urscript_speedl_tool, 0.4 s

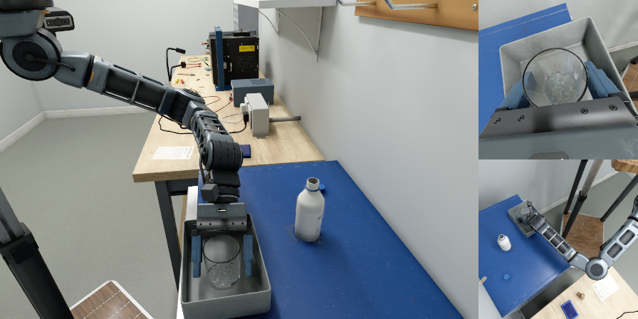R -43 446 364, 0 67 -74, -100 0 0, 85. Camera 484, -1 50 87, 100 3 0

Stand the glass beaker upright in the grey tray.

speedl(in_tool([0.017, -0.001, -0.075, 0.00, 0.00, 0.00]), a=5)
rq_move(0)
